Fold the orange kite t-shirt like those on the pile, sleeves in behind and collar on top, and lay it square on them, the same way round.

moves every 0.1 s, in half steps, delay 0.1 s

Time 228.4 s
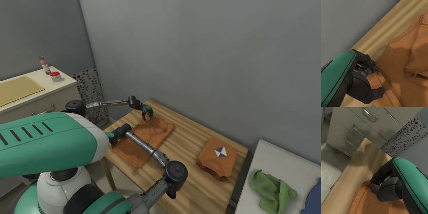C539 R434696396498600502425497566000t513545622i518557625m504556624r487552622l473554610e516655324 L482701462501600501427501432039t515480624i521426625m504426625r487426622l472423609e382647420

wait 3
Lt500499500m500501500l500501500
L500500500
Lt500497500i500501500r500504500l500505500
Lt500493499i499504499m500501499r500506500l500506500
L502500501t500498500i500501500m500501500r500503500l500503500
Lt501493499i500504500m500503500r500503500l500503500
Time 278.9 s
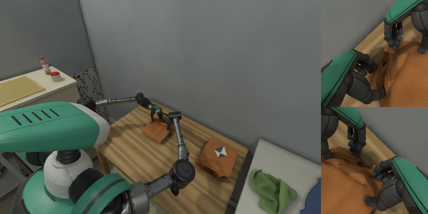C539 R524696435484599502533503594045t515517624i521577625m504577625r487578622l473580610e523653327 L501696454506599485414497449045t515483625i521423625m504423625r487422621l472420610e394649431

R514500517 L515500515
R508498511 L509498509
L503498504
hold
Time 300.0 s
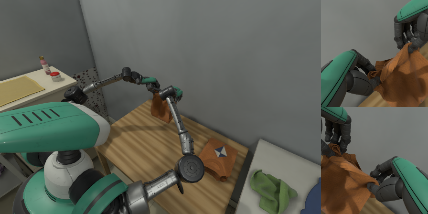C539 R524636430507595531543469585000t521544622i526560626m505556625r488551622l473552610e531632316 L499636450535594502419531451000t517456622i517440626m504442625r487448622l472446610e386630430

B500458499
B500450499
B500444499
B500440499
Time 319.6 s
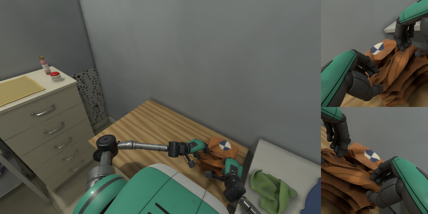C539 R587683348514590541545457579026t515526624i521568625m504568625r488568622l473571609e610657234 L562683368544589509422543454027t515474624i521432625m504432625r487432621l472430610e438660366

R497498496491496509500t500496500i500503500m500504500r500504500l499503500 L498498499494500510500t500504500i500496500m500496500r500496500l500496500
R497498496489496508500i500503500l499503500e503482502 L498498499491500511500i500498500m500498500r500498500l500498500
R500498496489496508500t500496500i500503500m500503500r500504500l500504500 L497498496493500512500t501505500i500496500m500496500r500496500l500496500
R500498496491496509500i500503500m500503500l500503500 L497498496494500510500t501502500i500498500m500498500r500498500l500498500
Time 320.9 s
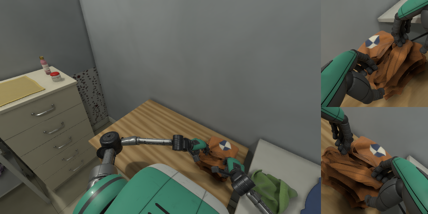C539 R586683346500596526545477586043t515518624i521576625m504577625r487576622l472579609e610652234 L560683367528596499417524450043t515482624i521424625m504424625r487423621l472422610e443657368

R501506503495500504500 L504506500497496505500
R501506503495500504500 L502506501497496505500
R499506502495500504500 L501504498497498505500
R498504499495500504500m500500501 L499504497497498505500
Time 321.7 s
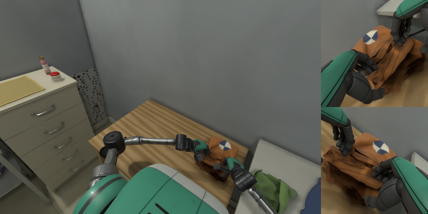C539 R585685346494598520544484588044t515518624i521576625m504577625r487577622l472579609e610652236 L560685366521598495417515446044t515482624i521424625m504424625r487423621l472422610e446657368

R488506484495498504500 L488500484498498503500
R486504483495500504500 L488500484497498505500
R486504483495500504500m500498500 L490500485497498505500i499501501
R488504484i500499499 L490502485
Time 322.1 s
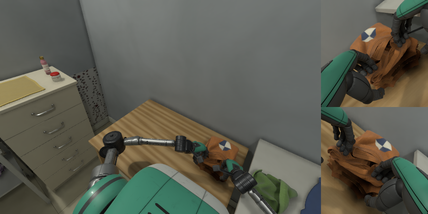C539 R582685342491598517544488589045t515517624i521577626m504578626r487577622l472579609e610652234 L558685362518598493418511443044t515482624i521423625m504423625r487423621l472422610e446657368

R488504484 L490502485
R488506484 L487502486e491494500
R488508484m500496499 L487504486i500501499
R488508484 L487504486
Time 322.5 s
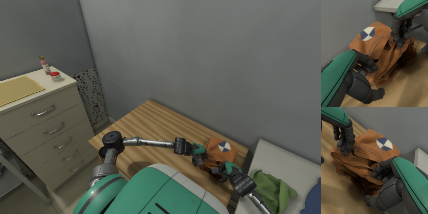C539 R580685339491598517544488589045t515517624i521576625m504579626r487577622l472579609e610652232 L555686359518598493418511443045t515483624i520424626m504422625r487423621l472422610e444656368

R485508485m500494499 L488506484m500502500
R485508485 L488506484i501501500m500503500
R486508483m500493499 L488506484
R487508482 L488504484i501500500m501504499
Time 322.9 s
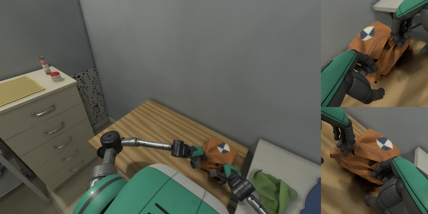C539 R578685337491598517544488589045t515517624i521576625m504579625r487577622l472579609e611652231 L553686357518598494418511443045t515483624i521424625m504422626r487423621l472422610e443656368

R486508481m500492499 L486502483
R485506482e502494492 L486500483m500501500
R486504483m500495500 L487498486m499499500
R489496487m500499500 L490496490
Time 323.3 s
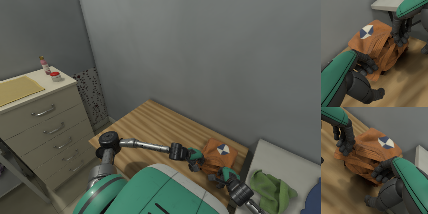C539 R575687333491598517544489589041t515517624i521576625m504572624r487577622l472579609e611652229 L551687353518598493418511443043t515483624i522424625m505425625r487423621l472422610e441657368

R493496492m500504501 L493494492m500499500
R496494495m500505501 L497494494
R499492497t500501500l500499500 L499492497t500499500r500502500l500501500
R498488499501500498500 L500488500501500498500r500501500
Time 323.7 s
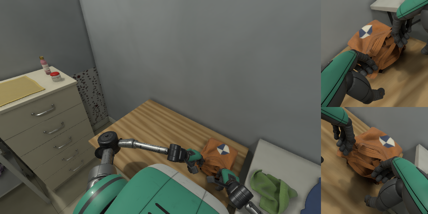C539 R574686331491598516544489589043t515517624i521576625m504575625r487577622l472579609e611651228 L549686351518598493418511443043t515483624i522424625m504424625r487423621l472422610e440656368

R498484499m500499500r500498500l500498500 L500484500r500501500
R498478499503500499500t501504500i500498500r500494500l500494500 L499478497501500498500t500495499i499502500m500501500r500505500l500505500
R500474500t500501500r500498500l500499500 L499474497501500498500t500499500m500502500r500501500l500501500
R500472500503500499500t500503500m500499500r500496500l500496500 L501472498t500496500i500502500m500501500r500504500l501504500
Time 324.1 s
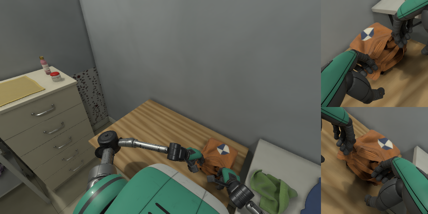C539 R573682331491598517544488589041t515519624i521576625m504575625r487574622l472576609e611650228 L549682351519598494419512443041t515481624i521425625m504424625r487426621l472424610e440655368

R500468500t501508499i500496500m500497500r500497500l500497500 L500470500501500498500t500500501m500501500r500499500l501499500e501482503
R498466499t500501500i500499500m500499500r500501500l500501500 L498466499501500498500t500497500i500502500
R498466499501500498500t500506499i500497499m500498499 L498466499t500501500i500501500m500501500
R500478500t499496501i500501500m500501500 L498478499
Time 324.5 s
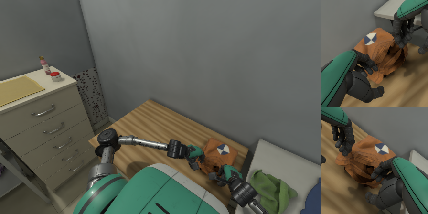C539 R573675331492598519544487589033t515524624i521572625m504573625r487572622l473574609e611647229 L549675351520598495419513443036t515478625i521427625m504426625r487427621l473425610e441652369

L500492500
R500500500t500496501
L500500500501500498500
L500500500
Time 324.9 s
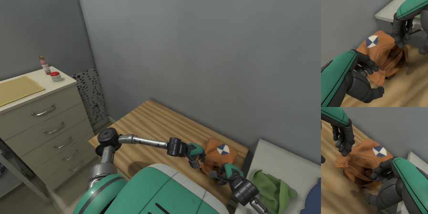C539 R573673331492598519544486589037t515521625i521573625m504573625r487574622l473576609e611647229 L549673351520598495419513443037t515479624i521427625m504427625r487426621l473424610e441651369

hold
R500498500 L500498500
R504482505498498503500 L504482505498500503500
R507466508495496504500 L507466508495500504500
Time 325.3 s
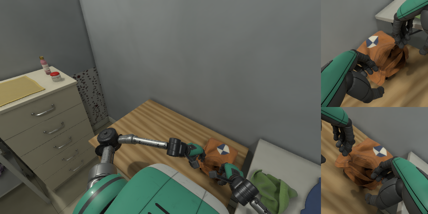C539 R573673331492598519544487589037t515521625i521573625m504573625r487574622l473576609e611647229 L549673351520598495419514443037t515479624i521427625m504427625r487426621l473424610e441651369

R509460512494496506500 L510460510493498505500
R511464513494496506500 L513464514493498505500
R514468517494496506500 L515468515493500505500
R515472518494496506500 L516472516494500503500
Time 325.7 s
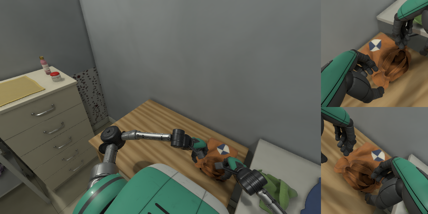C539 R576665334487598514542492591037t515521625i521573625m504573625r487574622l473576609e611645232 L552665354517598490419508442037t515479624i521427625m504427625r487426621l473424610e446649370

R517478519494498506500e498486520 L517478519495498504500
R518482521495500504500e498486520 L518482521495500504500
R519482524496500503500e497488521 L521482523495500504500
R522484526496500503500 L525484525496500503500
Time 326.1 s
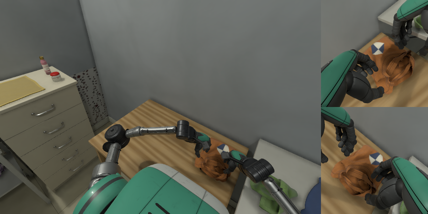C539 R580660339483598510541498591037t515521625i521573625m504573625r487574622l473576609e611641238 L556660358513598485419502442037t515479624i521427625m504427625r487426621l473424610e453646370

R526486528495500504500 L527486526496500503500
R526488531495500504500 L529488530495500504500
R529490534496500503500 L532490534495500504500
R528494532496500503500 L530494533
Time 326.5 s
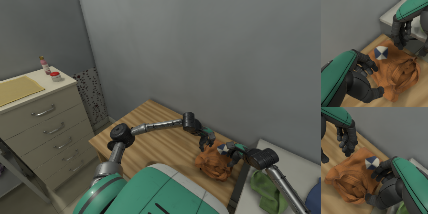C539 R585658345480598506540502591037t515521625i521573625m504573625r487574622l473576609e610640242 L561658364510598482419498442037t515479624i521427625m504427625r487426621l473424610e458645370

R519498520 L519498520499500502500
hold
hold
hold
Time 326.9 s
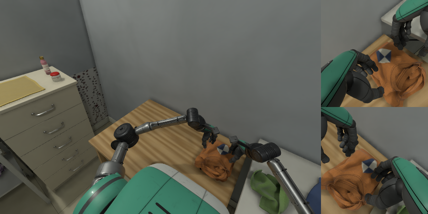C539 R588658348480598505540504591037t515521625i521573625m504573625r487574622l473576609e609640246 L564658367509598481419496442037t515479624i521427625m504427625r487426621l473424610e462644370

R515502518 L515502518
R530504537m500499500l500499500 L531504535e523492496
R535508544 L538508542
R534508542 L537508541
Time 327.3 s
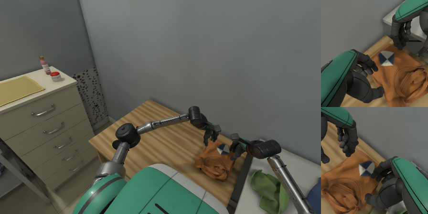C539 R593659354480598505540504591037t515521625i521573625m504573625r487574622l473575609e607640251 L569659373509598481419496442037t515479624i521427625m504427625r487426621l473424610e466643369

R531510538 L531510538501498498500
R531512535r500499500 L531510535t500499500m500499500l500501500
R527514533 L530514533m500501500
R525516532 L528516532
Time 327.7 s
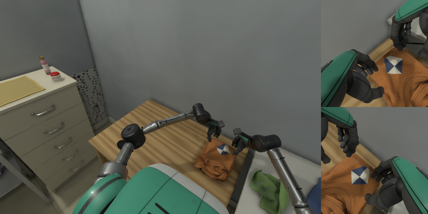C539 R599661362480598505540504591036t515521625i521573625m504572625r487573622l473575609e605641257 L576661381509598481419496441037t515479624i521427625m504426625r487426621l473425610e472644368

R525518532e488498525 L526518531
R525522532500500500500i500499500e487498523 L526520531500500500500m500499500r500501500
R524524531 L526524531m500500501
R524528531500502500500 L527528529500500500500
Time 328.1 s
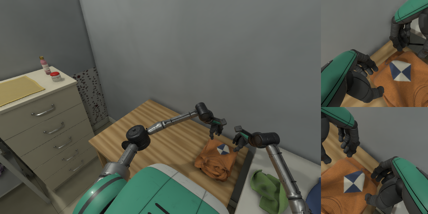C539 R605666369479598505540504591036t515521625i521572625m504572625r487573622l473575609e602641263 L582666388509598481419496442036t515479624i521427625m504427625r487427621l473425610e478644366

R523532529 L524532527m500501500
R520532525500500500500 L521532523
R514530517 L515530518500498500500
R508528511500500500500 L510528510
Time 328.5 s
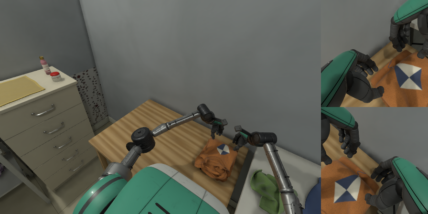C539 R609673374479598504540505591036t515521625i521572625m504572625r487573622l473575609e598643268 L586673393508598480419495442036t515479624i521427625m504428625r487427621l473425610e484646364

R504524505 L504524505500500500500
R501522503 L502522501
R500522500 L500520500500500500500
R500522500 L500522500
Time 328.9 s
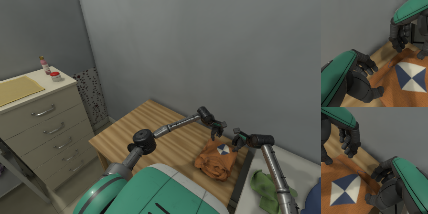C539 R609678375479598504541505591036t515521625i521572625m504572625r487573622l473575609e598645269 L587678394508598480419495442036t515479624i521427625m504428625r487427621l473425610e484648363

R500518500 L500520500
R498518499 L498518499e494502503
R499518497 L498516499
R501518498 L500516500
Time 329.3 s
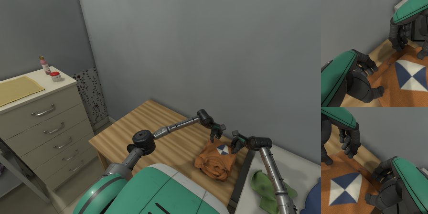C539 R609682375479598504541505591036t515521625i521572625m504572625r487573622l473575609e598647268 L587682394508598480419495441036t515479624i521427625m504428625r487427621l473425610e484649363

R500516500 L500516500
R500514500t500501500 L500516500
R500508500
hold
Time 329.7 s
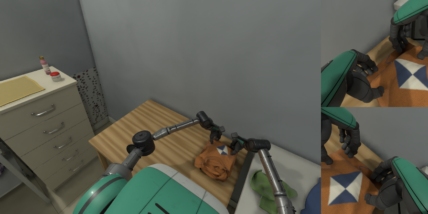C539 R609685375479598504541505591036t516521625i521572625m504572625r487573622l473575609e598648268 L587685394508598480419495442035t515478624i521427625m504428625r487427621l473425610e483651363

hold
hold
Rt499501499 Lt499501500
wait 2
R500500500t498501500 L500500500
R500496500t499501500i500499500m500498500r500498500l500498500 L500496500t499499500i500502500m500502500r500502500
R500496500i500500501m500499500r500495500l500494500 Lt500497500m500501500r500506500l500506500
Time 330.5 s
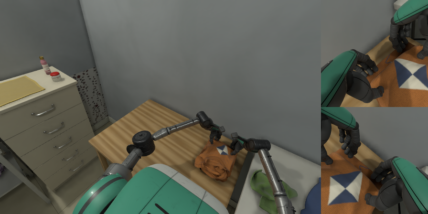C539 R609685375479598504541505591036t515521624i521572625m504572625r487573622l473575609e598648268 L587685394508598480419495442035t515478624i521427625m504428625r487427621l473425610e483651363

R499498497t500506500i500497500m500498500r500495500 L498498499t500499500i500501500m500501500r500501500l500500499
Rt500503500i500497500m500497500r500498500l500498500 L497500498t500499500r500504500l500504500
R499500497m500499500r500497500l500497500 L497500498t500494499i500503500m500502500r500503500l500504500
R499500497m500499500r500499500l500499500 L497500498t500497500i500504500m500504500r500502500l500503500
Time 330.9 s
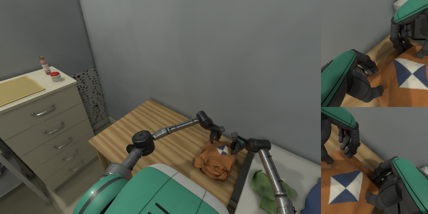C539 R609684375479598504541505591030t516524624i521569625m504570625r488568622l473570609e598648268 L586684393508598480419495442033t515477624i521429625m504429625r487431621l473428609e483651364

R497500496r500497500l500497500 L497500498501500498500t500498500i500502500m500501500r500502500l500503500
R497500496t500505499i500497499m500498499r500497500l500497500 L497500496t500501500i500501500m500501500
R497500496503500499500t499503500i500496500m500496500 L497500496t500497500i500505500m500505500r500503500l500503500
R497500496t499503500m500496500 L497500498m500505500
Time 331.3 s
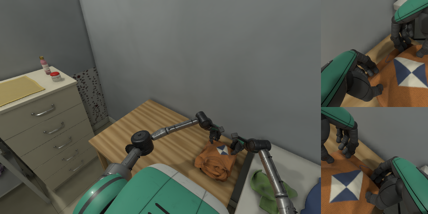C539 R609684374479598504541505591026t516526624i521567625m504568625r488565622l473567609e599649266 L586684393509598481419496442026t515473624i521432625m504432625r487434621l473433609e481651364

R497500496t499502501i500497501m500496501r500498500l500498500 L497500496501500498500i500505500m500505500r500503500l500503500
R497500496t500503500i500496500m500496500 L496500495t499497500i500503500m500503500
R498500495t500503500i500495500m500495500r500497500l500497500 L495500497t500497500i500504500m500504500r500503500l500503500
R498500495501500498500t500504500 L495500497t500497500
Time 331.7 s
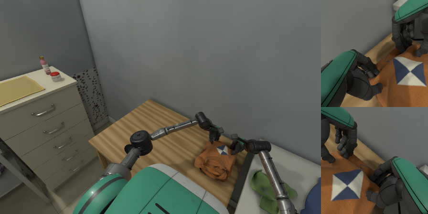C539 R608684373480598505541504591019t515529624i521563626m504563625r488562622l473564609e600649265 L585684392510598481419497441017t515470624i521438626m504438625r487438621l473436609e480652365

R497500496i500496500m500496500r500496500l500496500 L497500496501500498500t500497501i500504500m500504500r500504500l500503500
R497500496t500503501 L497500496t500497501
R497500496502500501500t499504500i500496500m500496500r500497500l500497500 L497500498t500496500i500504500m500504500r500504500l500504500
R497500496t499505500r500498500 L497502498i500504499m500502499r500505500l500505500
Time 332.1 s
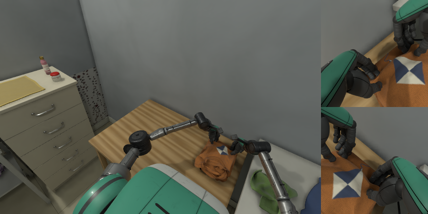C539 R608684373480598506541503591011t516532625i521560626m504559625r488558622l473560609e601649264 L584684392511598482419498441011t515467625i521440626m504441626r487442621l472439609e478652365

R498500495t500504499i500496499r500495500l500495500 L497502496t500491497i500507498m500503499r500507500l500507500
R499500497501500498500t501510497i500492497m500497498r500494500l500494500 L497502496t501486495i499509497m500504498
R499502497t501515495i499490497m500495498r500494500l500494500 L497502498t501486495i499509497m500505498
Rt501514495i499491497
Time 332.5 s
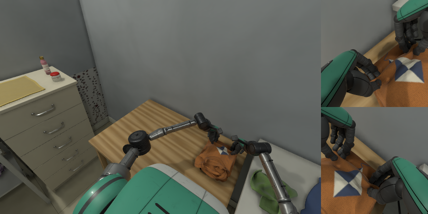C539 R608684372480598507541502591006t516536624i521557626m504557626r487554622l473556609e601650263 L584684391511598482419498441003t516461623i521444625m504443625r487448622l472446609e478652365

hold
L500500500
hold
Rm500495498
Ri500492497
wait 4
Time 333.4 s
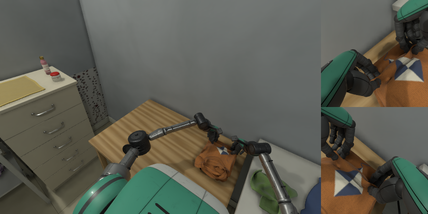C539 R608684372481598507541502591002t516539623i521555625m503556625r487551622l473552609e601650263 L584684391510598482419498441002t516460623i521444625m504443625r487449621l472447609e478652365

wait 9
R500498500503500499500e504492497 L500496500504500497500
R501494503505502496500 L501492503506498494500
R503490504507502495500 L503492504506498494500
R504492505507502495500 L504492505506498494500
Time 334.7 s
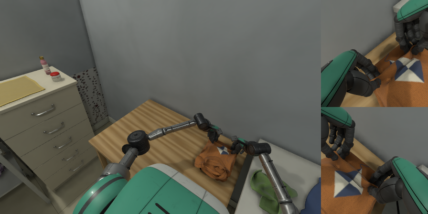C539 R608683372482598509541499591002t516539623i521555625m503556625r487551622l473552609e602649262 L584683392513598484419501441002t516460623i521444625m504444625r487449621l472447609e477652366

R506494506506502497500 L504492505507498495500
R504496505505502496500 L503494506507498495500l500501500
R504496505507502495500 L503496506506500494500
R506498506507500495500 L505498507506500494500
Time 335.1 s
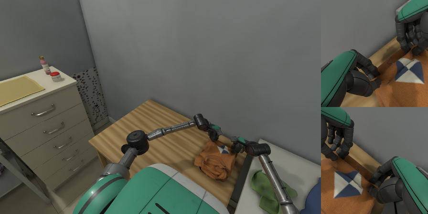C539 R609682374486598514542493590001t516539623i521555625m503556625r487551622l473552609e602649261 L585682393517598489420507440001t516460623i521444625m504444625r487449621l472447609e476653366

R506500506507500495500 L506500506506498494500
R507500508507502495500 L506500506506498494500
R507500508507502495500 L505500507506500494500
R507498508507500495500 L506500510506500494500
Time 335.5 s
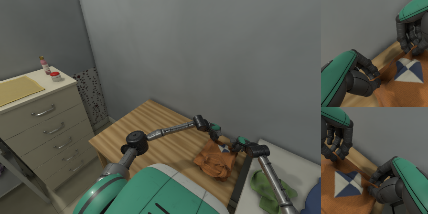C539 R611682376490597520543486589001t516539623i521555625m503556625r487551622l473552609e603650260 L587682395522597494421514440001t516460623i521444625m504444625r487449621l472448609e475654366

R508500507506500494500 L506500510506498494500
R510500508505502496500 L509500509506498494500
R509500509506502497500 L509500509506498494500
R508500511507502495500 L509500509506500494500
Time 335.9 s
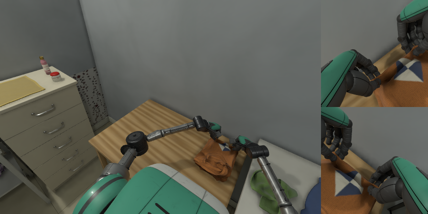C539 R612682378493597524543481588001t516539623i521555625m503556625r487551622l473552609e603651260 L589682397526597498422519440001t516460623i521444625m504444625r487449621l472448609e475655366

R509500509507500495500 L509500509507500495500
R509500509507500495500 L508498511507498495500
R510500510507502495500 L508498511506498494500
R509500512507502495500 L510498510506500494500
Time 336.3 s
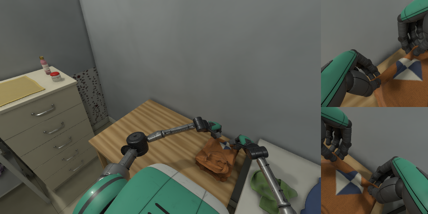C539 R614682380496596529542475587001t516539623i521555625m503556625r487551622l473552609e602652260 L590682399529596502423524441001t516460623i521444625m504444625r487449621l472448609e475655366

L506500506
L501500503501500498500
R500498500
hold
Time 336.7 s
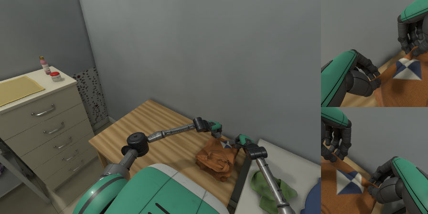C539 R615682381498595531542472586001t516539623i521555625m503556625r487551622l473552609e602652261 L591682401531595504424527441001t516460623i521444625m504444625r487449621l472448609e476656365

L500500500
hold
R500500500 L502500501
R503502504497500501500 L503500504
R504502505 L504502505499500502500
R504502505497500501500 L503502506498500503500
